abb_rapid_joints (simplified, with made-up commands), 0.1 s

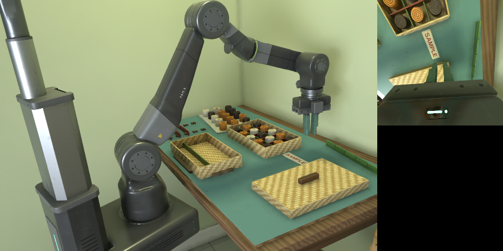R joints 19 42 67 0 71 -79, 585 -244 126, -1 1 -100, 87 -49 -1, 14. Torso joints 427. Base. Camera -353 -773 554, 59 74 -34, 75 -65 -10
MoveAbsJ [18.6,42.4,67.1,0.2,70.9,-79.1], v10, fine, tool0;
g_MoveTo 14.1;
Set_torso [426.5];
Set_base [0.0,0.0,0.0];

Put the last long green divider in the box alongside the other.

MoveAbsJ [20.3,48.5,56.8,-0.1,74.6,-81.7], v500, fine, tool0;
Set_base [-0.1,0.0,0.0];
